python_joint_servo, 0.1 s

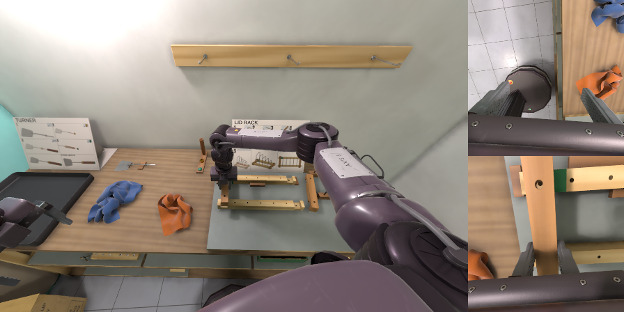R joints 79 30 -96 77 -78 -6 159, 531 -158 104, -1 0 -100, -38 -92 1, 31. L joints 155 62 -146 120 -81 24 -166, 398 327 326, 0 0 -100, 84 -54 0, 110. Torso joints 765. Base. Camera 132 -31 719, 65 -28 -70, -39 -92 0
right.servo_j([1.385, 0.525, -1.669, 1.346, -1.353, -0.113, 2.781])
right.gripper.move(0.031)
left.servo_j([2.698, 1.078, -2.547, 2.100, -1.417, 0.425, -2.903])
left.gripper.move(0.110)
torso.move(0.765)
base.move(0.000, 0.000, 0.000)

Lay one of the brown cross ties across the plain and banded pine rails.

right.servo_j([1.383, 0.515, -1.664, 1.337, -1.354, -0.123, 2.813])
right.gripper.move(0.000)
